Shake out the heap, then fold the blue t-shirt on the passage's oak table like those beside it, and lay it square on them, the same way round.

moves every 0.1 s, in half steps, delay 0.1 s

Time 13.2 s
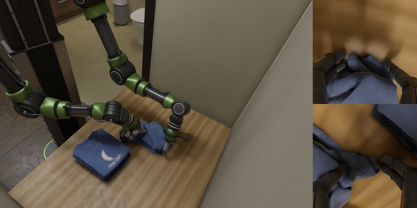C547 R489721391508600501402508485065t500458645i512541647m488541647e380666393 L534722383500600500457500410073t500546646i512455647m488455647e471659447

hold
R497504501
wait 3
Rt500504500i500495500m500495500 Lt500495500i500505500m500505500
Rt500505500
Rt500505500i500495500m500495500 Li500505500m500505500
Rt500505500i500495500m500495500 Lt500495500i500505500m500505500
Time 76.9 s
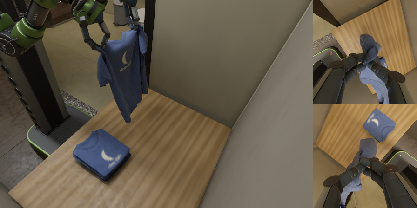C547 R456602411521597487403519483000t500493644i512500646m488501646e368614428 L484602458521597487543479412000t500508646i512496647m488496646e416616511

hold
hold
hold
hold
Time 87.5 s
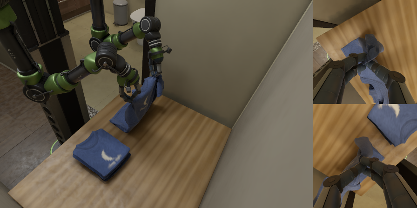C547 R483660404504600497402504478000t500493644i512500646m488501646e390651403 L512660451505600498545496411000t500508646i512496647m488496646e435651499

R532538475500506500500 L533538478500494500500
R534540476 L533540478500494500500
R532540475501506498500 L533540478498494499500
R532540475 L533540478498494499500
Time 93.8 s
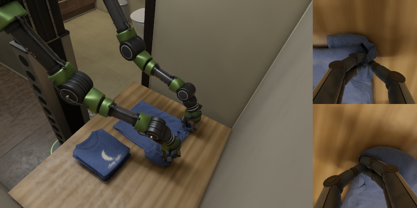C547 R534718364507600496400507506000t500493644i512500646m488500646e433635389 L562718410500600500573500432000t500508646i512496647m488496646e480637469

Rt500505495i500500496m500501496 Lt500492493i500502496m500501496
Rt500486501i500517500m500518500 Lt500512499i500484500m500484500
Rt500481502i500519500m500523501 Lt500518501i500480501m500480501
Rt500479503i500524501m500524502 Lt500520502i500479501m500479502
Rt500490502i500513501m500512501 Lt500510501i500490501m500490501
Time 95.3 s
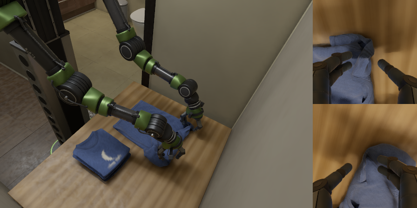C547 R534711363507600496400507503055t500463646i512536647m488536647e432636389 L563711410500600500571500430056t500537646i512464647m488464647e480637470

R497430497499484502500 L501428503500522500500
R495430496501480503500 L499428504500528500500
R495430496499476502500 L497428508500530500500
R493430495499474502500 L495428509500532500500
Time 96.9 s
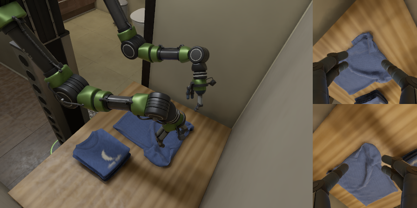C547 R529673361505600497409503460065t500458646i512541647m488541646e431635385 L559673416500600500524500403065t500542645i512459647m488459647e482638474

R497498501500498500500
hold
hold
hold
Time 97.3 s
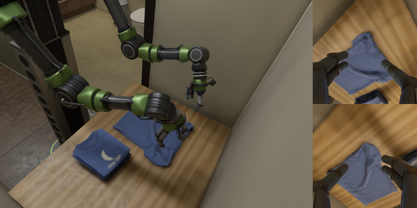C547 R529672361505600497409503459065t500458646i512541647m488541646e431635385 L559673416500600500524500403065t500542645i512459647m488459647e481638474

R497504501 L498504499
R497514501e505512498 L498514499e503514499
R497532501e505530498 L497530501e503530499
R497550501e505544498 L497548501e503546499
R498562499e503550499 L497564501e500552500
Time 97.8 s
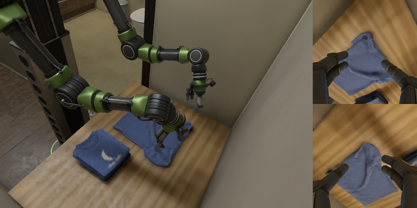C547 R529676361504600497409503459065t500458646i512541647m488541646e431639385 L559676416500600500524500403065t500542645i512459647m488459647e481642474

R498562499e503552499 L498562499e500552500
R498556499e503552499 L498558499e503552499
R497552501e504552499 L498552499e503552499
R497550501e505552498 L497552501e503552499
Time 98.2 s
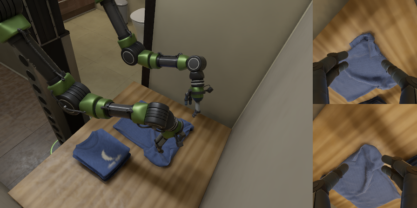C547 R529686361504600497409503459065t500458646i512541647m488541646e431648385 L559686416500600500524500403065t500542645i512459647m488459647e481651474

R497552501e505552498 L497552501e503552499
R497552501e505552498 L497550501e503552499
R498544499e505550498 L497544501e505552498
R498530499e507540498 L497528501e505542498
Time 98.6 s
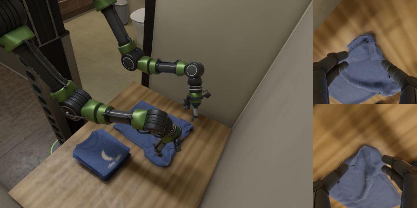C547 R529695361504600497409503459065t500458646i512541647m488541646e431657385 L559695416500600500524500403065t500542645i512459647m488459647e481660474

hold
hold
L497500501
hold
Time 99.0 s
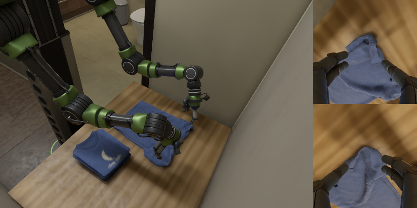C547 R529698361505600497409503459065t500458646i512541647m488541646e431660385 L559697416500600500524500403065t500542645i512459647m488459647e481663474

R497500501
hold
R494498506 L496500499501502498500t500505500i500495500m500495500
R478498522502498501500t500507499i500494500m500494500 L487500494499508496500t500509500i500491500m500490500
R458500541501496503500t500503500i500497500m500497500 L478500490498516493500
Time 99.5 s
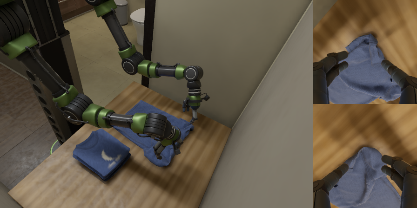C547 R529698361505600497409503459065t500458646i512541647m488541646e431660385 L559698416500600500524500403067t500543645i512458647m488458647e481663474

R446500553501494503500t500510498i500492499m500492499 L470502488497522490500t500505500i500495500m500495500
R442502558501494503500t500499500i500500499m500501500 L467502486498524489500
R442504558501494503500i500501500m500501500 L467504484498524489500
R444506557501494503500 L468508483498524489500
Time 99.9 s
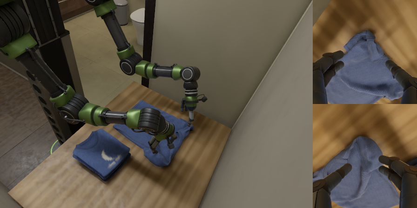C547 R522698369504600498410502456052t500466645i512535646m488535646e425665389 L556698414505600499513498401083t500551646i512451647m488450647e478665475

R445506555501494503500 L470510481498524489500
R448508554501492503500 L470512483498524489500
R448508552 L472512484496524488500
R449510550501494503500 L470514483495524490500
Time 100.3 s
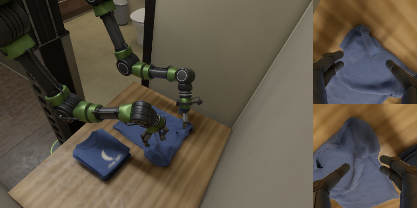C547 R512699379502600499412501453058t500462645i512537646m488537646e415670394 L551700411512599496498496400083t500551646i512450647m488450647e473667476

R451510549501494503500 L470516483497524490500
R454512548501492503500 L470516481498524489500
R457512544501492503500 L472518482498524489500
R457514544501492503500 L472520482498524489500
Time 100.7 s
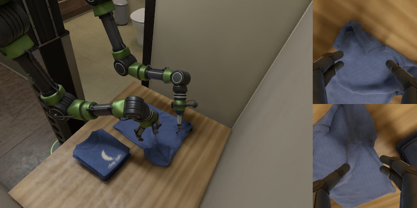C547 R506701386501600499413501450058t500462645i512537646m488537646e409672397 L547702408517598493486495401083t500551646i512450647m488450647e470668477

R458516543501494503500 L473520480498524489500
R458516543502494501500 L473520480498524489500
R460518541502494501500 L473522480498524489500
R463520540 L473522480498524489500
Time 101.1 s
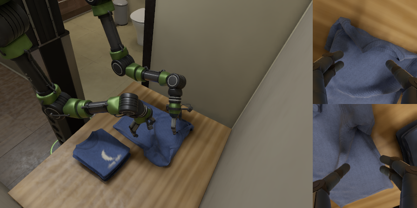C547 R498704394500600500416500446058t500462645i512537646m488537646e401674400 L542706405522597489470496405083t500551646i512450647m488450647e466670478

R467526539 L473526480499522489500
R471534541499498502500 L476530479501520490500
R477544543 L476534479504518489500
R481554544 L476540477506516489500
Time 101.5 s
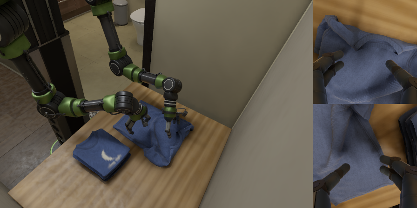C547 R493707399500600500416500445058t500462645i512537646m488537646e396675401 L539710402526595486460497409083t500551646i512450647m488450647e464671478

R484558545 L476546477506514489500
R488558542 L478546478506514489500
R492540529 L484532484
L492516493
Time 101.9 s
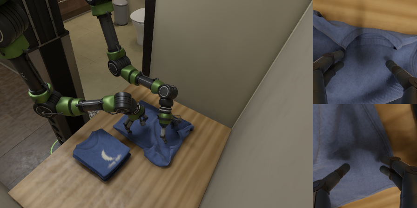C547 R491716407499600500417499445058t500462645i512537647m488537646e392676403 L535717398531594486452503412083t500551646i512450647m488450647e462671478

hold
hold
R497500501
hold
R497500501
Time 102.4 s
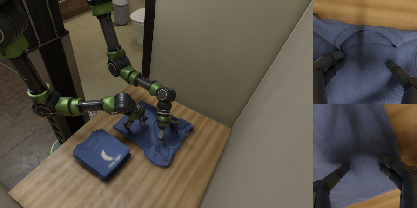C547 R490719408499600500417499445058t500462645i512537647m488537646e391676403 L535719397532594486450505414083t500551646i512450647m488450647e461671477

hold
R497502501
R497504501
R500504500
R500504500
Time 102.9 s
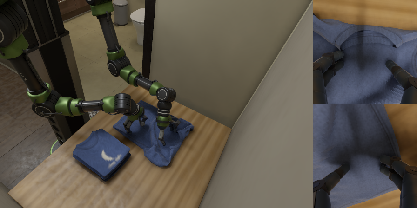C547 R490720408499600500417499445058t500462645i512537647m488537646e390676403 L535719397532594486450504414083t500551646i512450647m488450647e461671477

R500504500
hold
R497502501
hold
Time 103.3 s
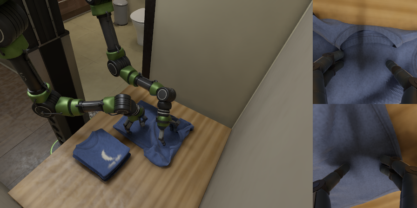C547 R490721408500600500417499445058t500462645i512537647m488537646e390676403 L535719397532594486450504414083t500551646i512450647m488450647e461671477

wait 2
R498502499501500498500 L501500498
R500504500 L506500496
L514500490
L519500488
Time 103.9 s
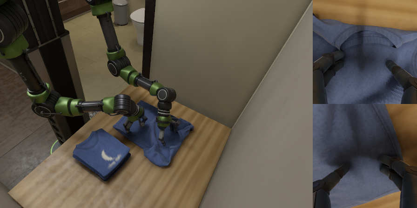C547 R490721408500600500417500445058t500462645i512537646m488537646e390676403 L535720396532594486450504414083t500551646i512450647m488450647e462671477

Rm500501500 L524502485
L527502484
R497502501 L527500484
Ri500501500m500501501 L527498484
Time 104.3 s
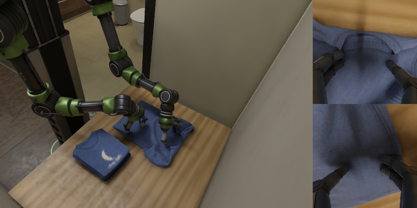C547 R491721408500600500417500445059t500462645i512537646m488537646e390676403 L539720394532594486450505414083t500551646i512450647m488450647e465669474

L525498483
L525498483
L525498483
Rt500499500 L527498484
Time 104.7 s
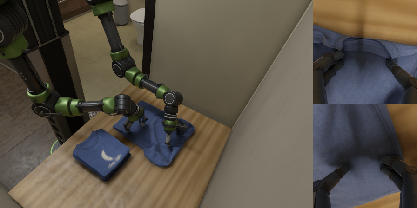C547 R491721408500600500417500445059t500462645i512538646m488537647e390676403 L543720391532594486450504414083t500551646i512450647m488450647e469667471

L527498484
L527498484
L526498486
Ri500500501 L527496484
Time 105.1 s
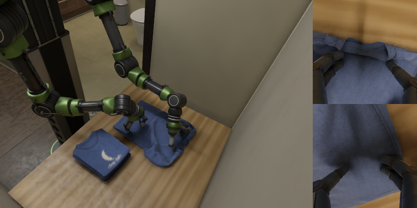C547 R491721408500600500417500445059t500461645i512538646m488537647e390676403 L548720388532594486450504414083t500551646i512450647m488450647e474664467

Rt500500501 L526498486
L527498484
L524500485
L525498483
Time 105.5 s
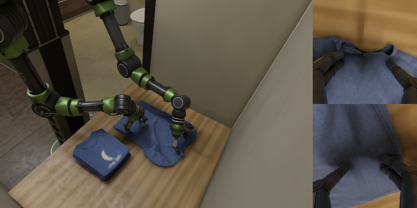C547 R491721408500600500417500445059t500461646i512537647m488538647e390676403 L552720386532594486450505414083t500551646i512450647m488450647e478661465

Rm500501500 L525498483
Ri500501500 L527496484
L527496484
Rt500499499 L527498484
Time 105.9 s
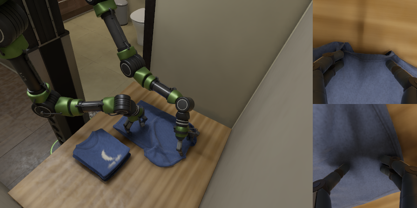C547 R491721408500600500417500445059t500461646i512538647m488538647e390676403 L557720383532594486450505414083t500551646i512450647m488450647e482658461

L527498484
Ri500501500 L525500483
L527498484
Rt500501500 L524496485
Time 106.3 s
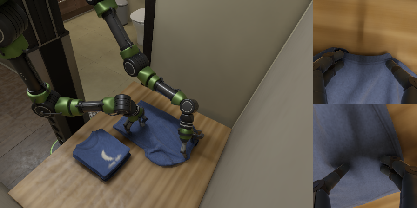C547 R491721408500600500417500445060t500461645i512538647m488537647e390676403 L562720380532594486450505414083t500551646i512450647m488450647e488651457

Ri500501500 L516498491
L508498494
hold
hold
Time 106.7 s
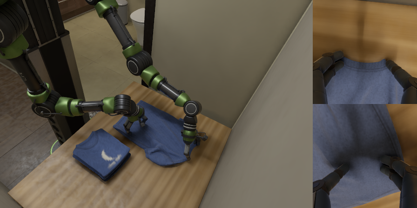C547 R491721408500600500417500445059t500461645i512538647m488538647e390676403 L565720378532594486450504414083t500551646i512450647m488450647e491648455

hold
R499476497t500502500i500499500m500499500 L499474502t500499500i500501500m500501500
R499450496502498501500t500506500i500496500m500496500 L499452502t500490500i500510500m500510500
R503432491t500517497i500487498m500487498 L502436505502500501500t500488500i500512500m500512500
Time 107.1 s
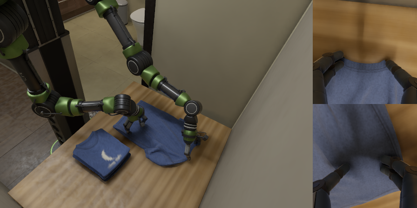C547 R490720408500600500417500445058t500462645i512537647m488537647e390676403 L565718378532594486450504414082t500550646i512451647m488451647e491648455

R505430487t500527492i500478495m500478495 L504436508501496503500t500488500i500512500m500512500
R507436479t500496500i500501500m500502500 L505440517500490506500t500493499i500505499m500505499
R513442469t500486503i500509502m500509502 L502444524499484510500t500478495i500517497m500517497
R521448458t500484504 L503448535495478513500t500496500i500503500m500503500
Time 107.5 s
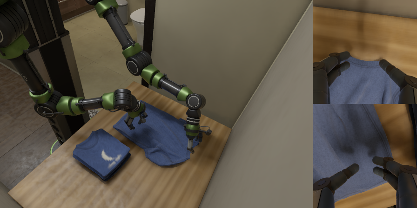C547 R492708405500600501417500444042t500471644i512529646m488530646e394675402 L566707380530595488454503411049t500532644i512466646m488466646e490650457

R527452448 L501450545495476513500t500503501
R531454441 L500454555497476516500
R533458435 L499456559497476514500
R536464432 L497462563497476516500
